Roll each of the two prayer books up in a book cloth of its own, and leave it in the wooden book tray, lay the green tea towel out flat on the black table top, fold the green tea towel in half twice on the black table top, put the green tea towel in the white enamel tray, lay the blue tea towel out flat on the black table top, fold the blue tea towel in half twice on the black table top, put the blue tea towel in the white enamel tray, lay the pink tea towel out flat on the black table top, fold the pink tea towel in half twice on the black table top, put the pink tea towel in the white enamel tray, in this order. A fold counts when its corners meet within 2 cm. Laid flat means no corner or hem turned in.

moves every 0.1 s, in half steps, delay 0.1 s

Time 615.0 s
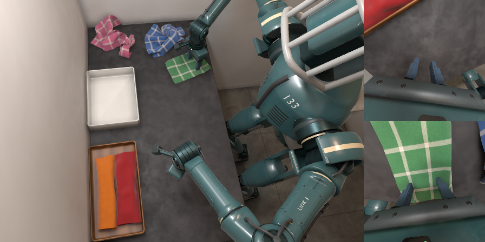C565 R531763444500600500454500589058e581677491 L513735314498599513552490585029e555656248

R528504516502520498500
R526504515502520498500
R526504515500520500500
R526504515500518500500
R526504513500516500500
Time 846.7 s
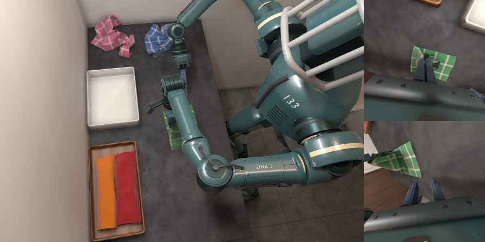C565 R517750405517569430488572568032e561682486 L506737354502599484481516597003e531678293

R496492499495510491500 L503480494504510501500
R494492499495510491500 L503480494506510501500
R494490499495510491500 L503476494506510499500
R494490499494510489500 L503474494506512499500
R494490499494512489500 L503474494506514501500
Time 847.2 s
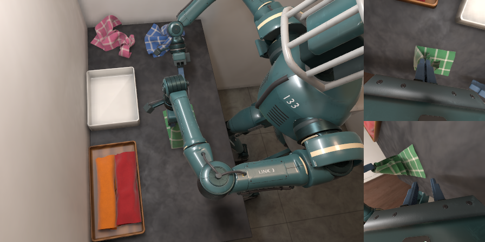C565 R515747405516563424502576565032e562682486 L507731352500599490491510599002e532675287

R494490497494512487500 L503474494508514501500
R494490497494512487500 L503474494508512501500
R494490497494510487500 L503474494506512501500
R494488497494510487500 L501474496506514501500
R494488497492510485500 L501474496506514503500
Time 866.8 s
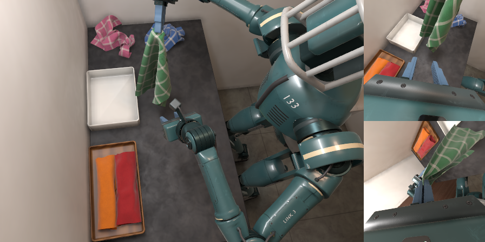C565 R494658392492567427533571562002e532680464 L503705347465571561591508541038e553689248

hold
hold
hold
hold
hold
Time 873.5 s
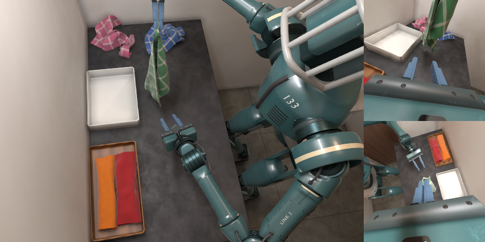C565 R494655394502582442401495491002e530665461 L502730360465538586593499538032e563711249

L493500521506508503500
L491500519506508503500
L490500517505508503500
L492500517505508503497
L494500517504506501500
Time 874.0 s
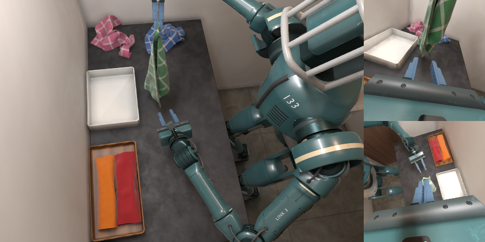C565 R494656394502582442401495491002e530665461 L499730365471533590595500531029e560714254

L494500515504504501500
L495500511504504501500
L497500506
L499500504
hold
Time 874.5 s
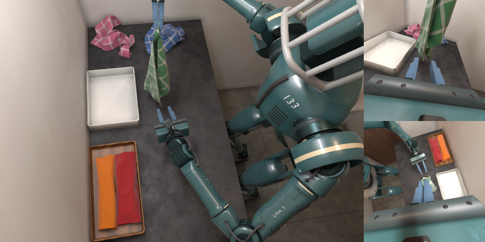C565 R494656394502582442401495491002e530665461 L498730367473531591596500529029e559716257

L500500500
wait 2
L499502504
L497504508500500500497
L496504513
L496504515
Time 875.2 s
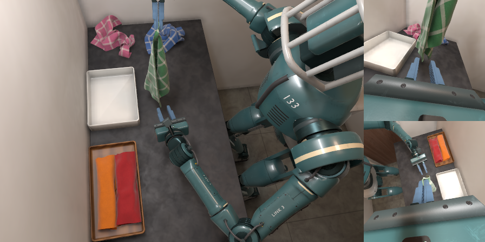C565 R494656394502582442401495491002e530665461 L498731369473531591596500529026e558716258

L496506517
L494506517
L494504515
L496504513500500500497
L497504510
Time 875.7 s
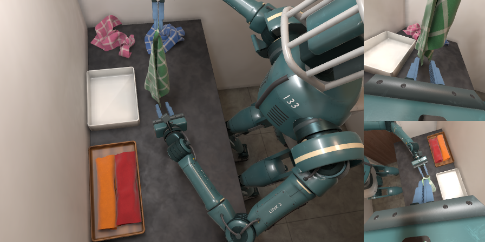C565 R494656394502582442401495491002e530665461 L496732373473531591596500529026e556717262

L499502508
L499502504
hold
hold
L500500500500500500496
hold
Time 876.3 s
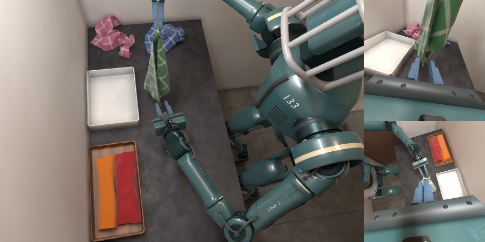C565 R494656394502582442401495491002e530665461 L496732374473531591596500529023e556717263

L500500500500500500488
hold
L502500500500500500496
hold
L500500498
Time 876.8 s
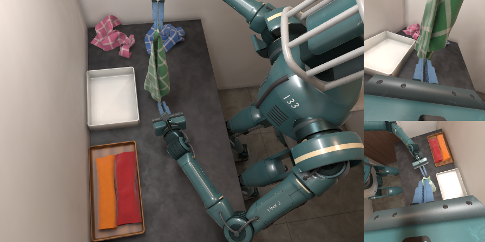C565 R494656394502582442401495491002e530665461 L496732374473531591596500529004e556717263

L500500498500500500495
L500500500
hold
hold
hold
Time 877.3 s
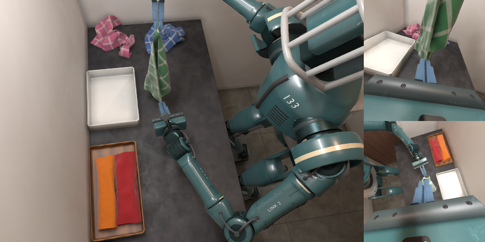C565 R494656394502582442401495491002e530665461 L496732374473531591596500529002e556717263

hold
hold
hold
hold
hold
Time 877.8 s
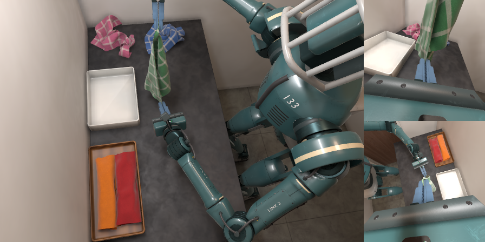C565 R494656394502582442401495491002e530665461 L496732374473531591596500529002e556717263

hold
hold
R502500502 L502498498496502499500
R505500503500498500500 L505496493492502497500
R505500505 L507494491490502497500
R506500503 L507494491489502495500
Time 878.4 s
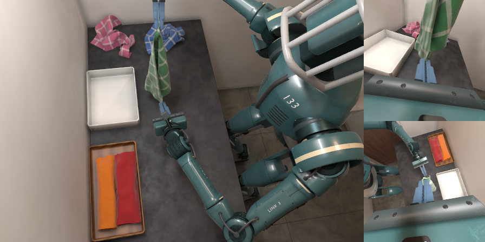C565 R494656394502581442401495490002e531665462 L497732373474536590596500527002e554714261

R508500503502500498500 L509492491489502495500
R509500505 L511494488487502496500
R509500507 L510492486485502494500e488466487
R509500507500498498500 L512490486485504494500
R511500507502498498500 L514490486485504494500
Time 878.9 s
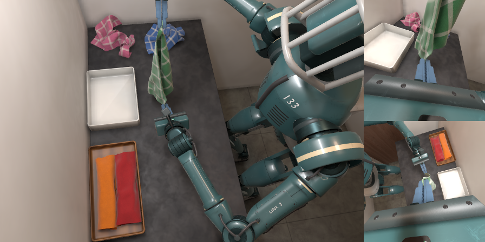C565 R497656396504582443401497490002e532665463 L500730369479548585597499525002e552707259

R511500507502498498500 L516490484485504494500
R513500506 L516488484483504494500
R513502508502500498500e512494513 L516486484483502494500
R513502508501498496500e516490516 L518486481483502492500
R515502508e516492516 L517486479483504492500
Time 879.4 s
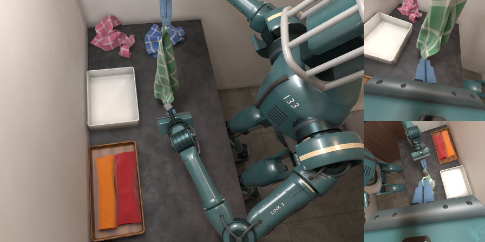C565 R500656398507583444401500488002e534664465 L505726364485563576597496523002e550699256

R515504508 L520486481483506492500
R515504508502500498500 L520484481483504492500
R515504508501498496500 L520484481483504492500
R517504506501498496500 L521484479483504492500
R517506508502498498500 L521484479483504492500
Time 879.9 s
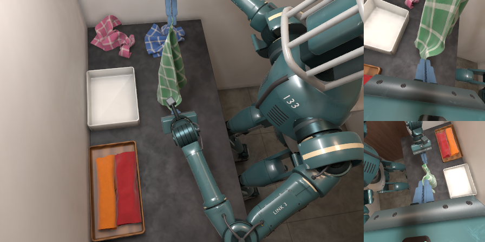C565 R504657399509583445401502487002e536664468 L510722359492574567598493520002e548691255

R517508508502498498500 L521484479483504492500
R517508508501498496500 L521484479483506492500
R519508507501498496500 L524482481483506490500
R519508507501498496500 L524482481483504490500
R519510507 L523482479483504492500
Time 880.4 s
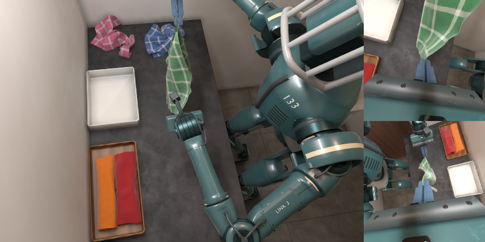C565 R510660402513583446401506486002e539666471 L517717353502585552598488517002e546683256

R519512505502498498500 L523484479483506492500
R521512505501498496500 L525484478485506492500
R521514507501498496500 L523484479485504492500
R519514505501498496500 L523482479485504492500
R519514505 L526484480485504492500
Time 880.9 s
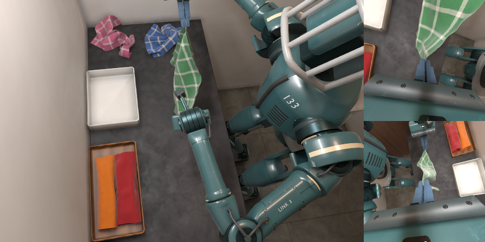C565 R515663403515584448402508485002e542668474 L523713347509591540598484515002e545677256

R521516505501498496500 L526484480487504494500
R523518505501498496500 L524486481487504494500
R521518505501498496500 L524486481487504494500
R519518505501498496500 L524486481489504493500
R521520503 L524486481489504493500
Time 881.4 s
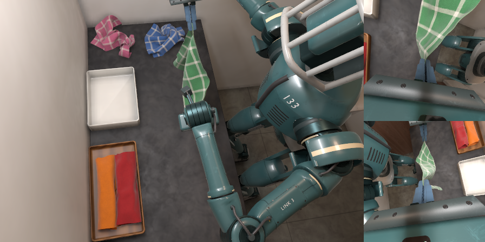C565 R521668405519584449402512483002e546670477 L530709342516595528597479513002e545672256

R520522501502498498500 L524486481489502493500
R521522503501498496500 L524488483491502495500
R521522503501498496500 L522488483495502497500
R521522503501498496500 L524488483498502498500
R520522501 L524490483498500498500
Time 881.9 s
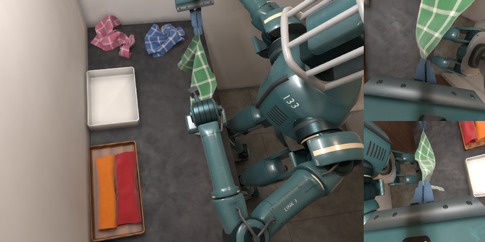C565 R526674405522584451403515482002e550672480 L536706337520595522597477513002e547669254

R520524501502498498500 L522490485498500498500e512486486
R518524502502498498500 L520490487
R518524502501498496500 L520490485498500498500
R518524500 L520490485
R518524500501498496500 L520490487498502498500
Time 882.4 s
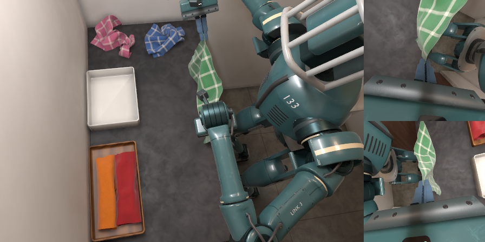C565 R531681405525584452403518481002e555674483 L542703333521596520596476513002e550667251

R518524500 L520492487
R516524500 L519492489498500498500
R516522500502498498500 L517492490498500498500
R516522500501498496500 L517492490
R516522500 L517494490498502498500
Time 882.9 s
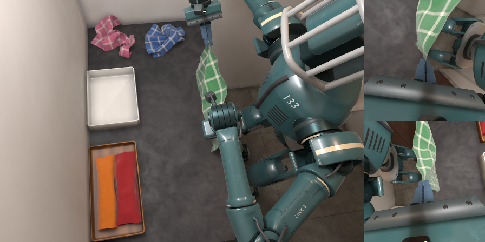C565 R536688405528584453404521480002e559675485 L547701330522596519596475513002e552665248

R516520498500500498500 L517494492
R514520498500498498500 L515492492
R512520498502498498500 L513492492498500498500
R512518498 L513494492
R512516498500500498500 L511496494
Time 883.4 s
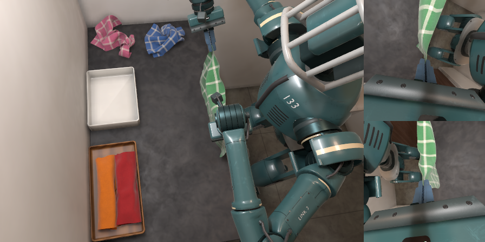C565 R540693405530584454405522479002e562676486 L551699328523596517596475513002e554664247

R512514498 L511496494498500498500
R510514499502498498500 L509496495
R508514499 L510496497498502498500
R508512497 L508496497
R506508499500500498500 L508496497
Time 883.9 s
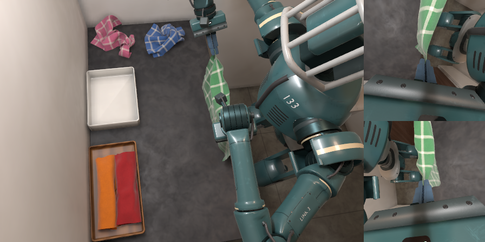C565 R542697404531584455405524478002e564676487 L553698326524596515596474513002e555664247

R504506499 L506498497498500500500
R502504500
R502502500
hold
hold
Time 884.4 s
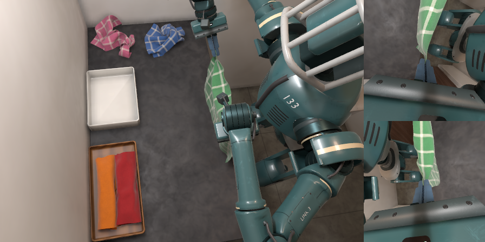C565 R543697404532583455405525479002e565676487 L554698326524596514596474513002e555663247

hold
hold
hold
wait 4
R498500502 L502498498
R499500504 L501498496
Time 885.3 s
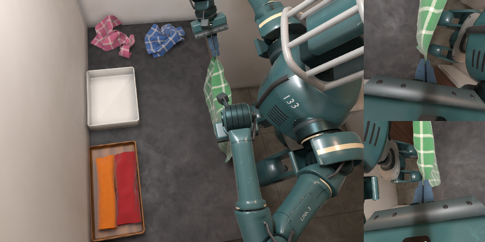C565 R543697404532583455405525479002e565676487 L554698326524596514596474513002e555663247

R499500506 L501500494
R499500506 L501500494
R499500506 L501500494
R501500506 L499500494
hold
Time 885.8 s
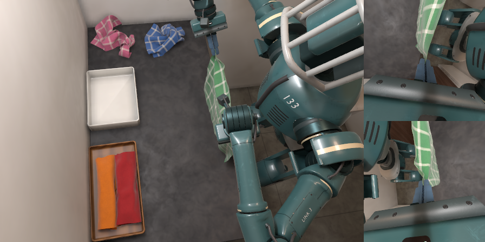C565 R542697406532583455405525479002e567676488 L554697325524596514596474513002e556663245

hold
hold
hold
hold
hold
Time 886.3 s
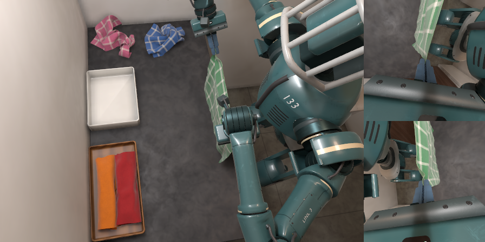C565 R542697406532583455405525479002e567676488 L554697324524596514596474513002e556663245

hold
hold
hold
hold
hold
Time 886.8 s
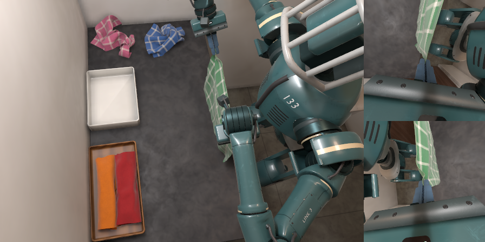C565 R542697406532583455405525479002e567676488 L554697324524596514596474513002e556663245

hold
hold
hold
hold
hold
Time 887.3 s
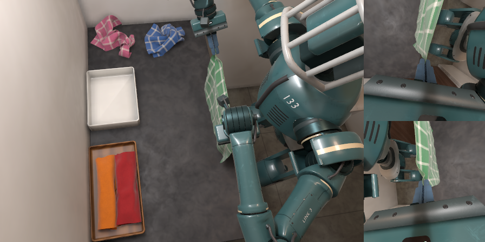C565 R542697406532583455405525479002e567676488 L554697324524596514596474513002e556663245

R502504502 L506504499500500498500
R506508501 L510510501
R510510503502500498500 L514514500502500498500
R511512505501500496500 L514516500501500496500
R510514503 L514516502
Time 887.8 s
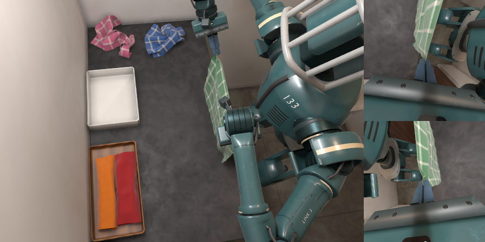C565 R544700407533583455406526479002e569676489 L557701324526595515595472513002e557665244

R510516503500498498500 L514518502499500496500
R508516503502498498500 L512520500
R506516503502500498500 L508520499
R500516500 L502518500
R496518499 L496518499
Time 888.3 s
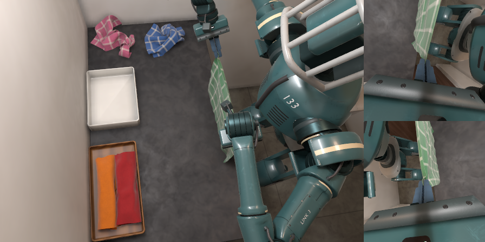C565 R546704407535583456406528478002e571676489 L559706325528595514595471513002e557668244

R490520499 L490520497
R486520498 L486522498
R484522498 L482520498
R480522499 L479520497
R479522497 L479522497
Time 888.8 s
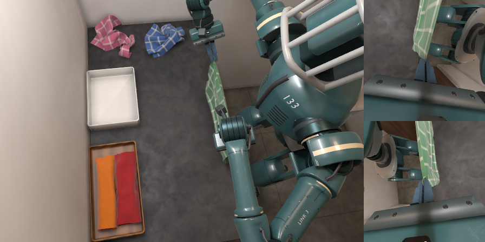C565 R542709407535583456406528478002e568677489 L555711324528595515595470513002e557671244

R479524497 L477524495
R477524497 L477524497
R477524497 L477524497e498508502
R477526497 L475526495e498508502
R475528497 L475526495e498508502
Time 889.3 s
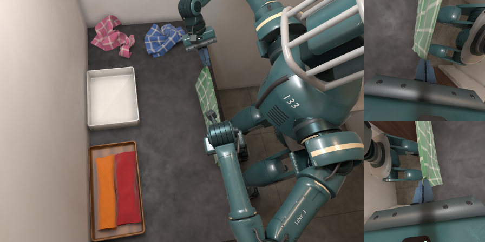C565 R535717406535583456406528478002e564680487 L548718323528595515595470513002e556675244

R471528496502500500500 L471526496500500500500
R469528496 L471528496
R469528494502500500500 L469528494500500498500
R469530494502500500500 L469528494
R467530496 L467530494
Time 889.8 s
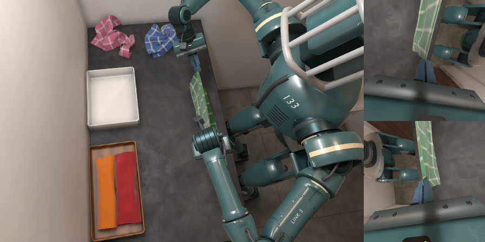C565 R527724404535583457407529479002e557684484 L541725322529595515594469513002e555678245

R467530496502498500500 L467530494498500500500
R467530494504498501500e472508484 L465528495
R467530494 L465528495
R465528497502500500500 L467530494500500498500
R467528496502500500500 L469528496
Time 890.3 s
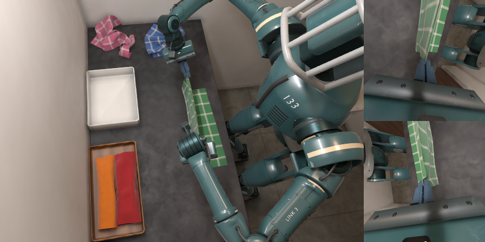C565 R518732403536584459407529478002e550688479 L532733320529595514594469513002e553682247

R469528496504500501500 L469528496
R469528496 L469528494
R469528496 L469528494
R469528496504500499500 L469526496
R469528496504498501500 L469528496
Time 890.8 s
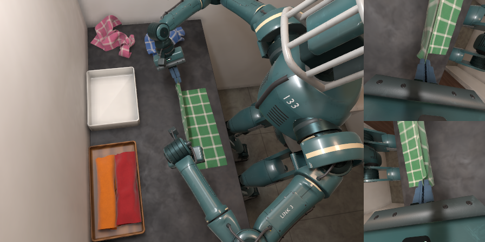C565 R509740402536585462407530479002e544692474 L522741319530594514594469513002e551685250

R469528494504498501500 L469528494498500500500
R469530496504500501500 L469528494
R469530496504500501500 L467528494
R469528496504500501500 L469528496
R469528496504500501500 L469528494498502502500
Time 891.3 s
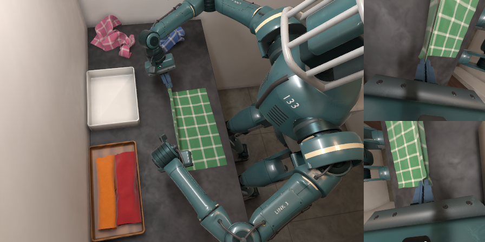C565 R501747400535586464407530479002e539695468 L515749318530595513594469513002e548689254

R469526496505500503500 L469528496
R469526496505498503500 L471526496
R471524496505498503500 L473524496
R475522497506500501500 L475522495
R477518497504500501500 L477520497498500500500
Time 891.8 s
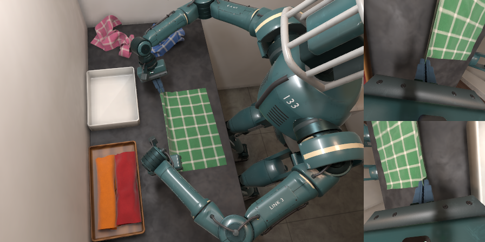C565 R493754399534588468406529480002e534698461 L507755317529595512594470513002e545691259

R477518497504500501500 L479516497
R480516499505500503500 L481514496498500502500
R482514498505500503500 L481514496
R484512498504500501500 L483514496
R484512498504500501500 L483512496
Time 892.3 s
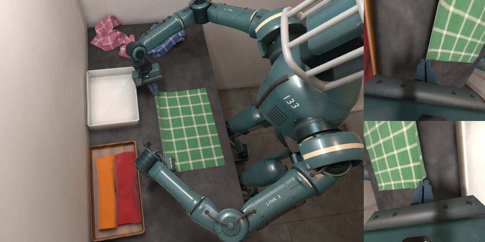C565 R488758398533590471406528481002e531699457 L501760316528595511595471513002e543693263

R486512498505500503500 L486510498498500502500
R488510500 L488510498
R490508499504498501500 L490508497
R492506499 L492506499
hold
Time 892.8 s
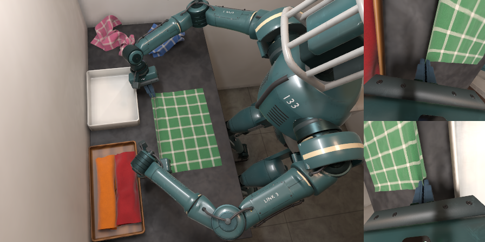C565 R485761398531591474406527481002e529700453 L498762315527596511595472513002e542694265

hold
hold
R498502500500500500510 L498500498498500500510
R498500500500500500511 L498500498498500500512
R498498500 L498498500500500500500
R498496498500500500505 L498498500500500500507
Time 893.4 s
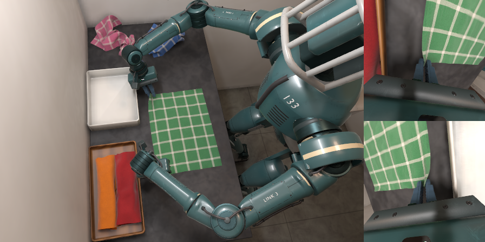C565 R484761398531591474406527481013e529700453 L498762315527596510595472514014e542694265

R498496498 L498498500
R496496499 L498498500
R496494503e496488501 L497496496
R497494505e498490502 L497496494
R495494511 L498496488
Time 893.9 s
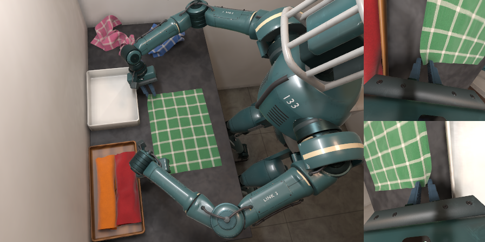C565 R483759398531591474406527481018e528698453 L497761315527596510595472513018e542693265

R496494513 L498496486
R494492515 L498494484
R496492515500500500503 L500494484
R496490515 L500492486
R498488512 L500492488500500500503
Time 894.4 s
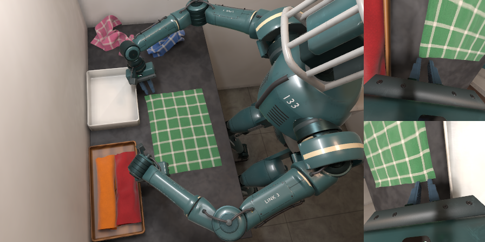C565 R482757402531591474406527481021e529697454 L497760311527596510595472514018e543692263

R499486508500502502500 L501488490
R501484506502502502500 L501484492500498502500
R503482506504504501500 L501480494499496504500
R503480506505506503503 L501478496497496505503
R505478505505506503500 L504478497497496505500
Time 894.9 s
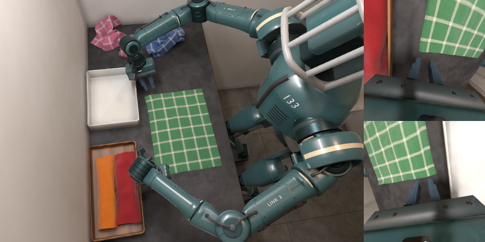C565 R482753404529592475405526484021e530695457 L497756308525596510595474516024e544690260

R505478503506506503500 L503478495497496505500
R505482503505504503500 L501482496498496502500
R503486504502504502500 L500486498498496502500
L500492500
hold
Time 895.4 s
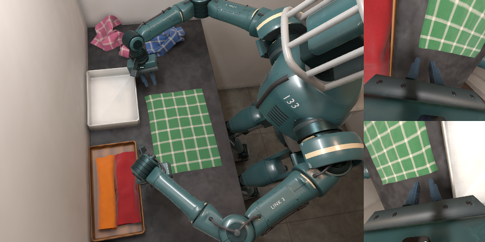C565 R483748405526594477403524490024e531693459 L498751308521597508596478519024e545687258

hold
R510500497504504499500 L499500506500506502500
R520500495506512501503 L498500512503512504503
R527500494508516501500 L497500519503518504500
R531500494508518501500 L495500523501520504500
